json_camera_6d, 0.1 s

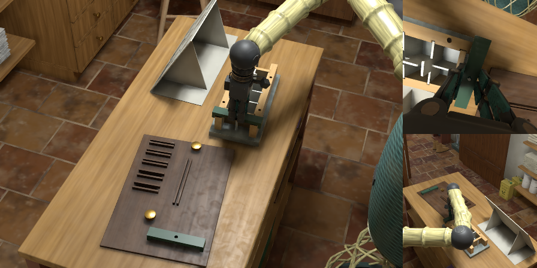R 115 -68 1901, -4 69 72, -29 68 -67, 29. Camera 1415, 2 -70 -72
{"arm": {"position": [0.115, -0.068, 1.901], "rotation": [0.956, 0.235, -0.175, -0.290, 0.683, -0.670], "gripper": 0.029}}

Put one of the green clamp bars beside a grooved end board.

{"arm": {"position": [0.114, -0.064, 1.904], "rotation": [0.956, 0.235, -0.175, -0.291, 0.682, -0.671], "gripper": 0.018}}
